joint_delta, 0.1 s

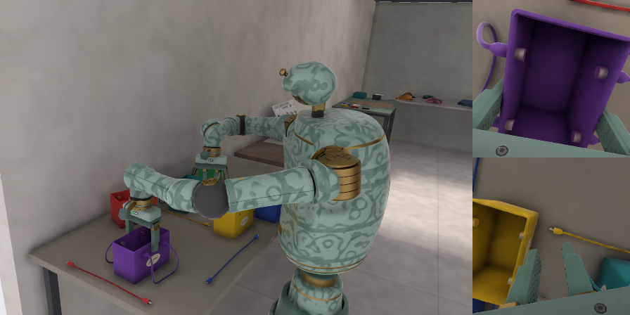R joints 83 53 -76 126 -128 106 131, 397 -174 162, 1 17 -99, 100 -4 0, 25. L joints 89 14 -90 63 -128 101 75, 588 96 90, 0 1 -100, 84 -54 0, 90. Torso joints 304. Base. Camera 367 1050 688, -5 -95 -31, -100 3 6

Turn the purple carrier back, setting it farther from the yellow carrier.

R500500500501500500500540 L499497497498497501502520 B500500500
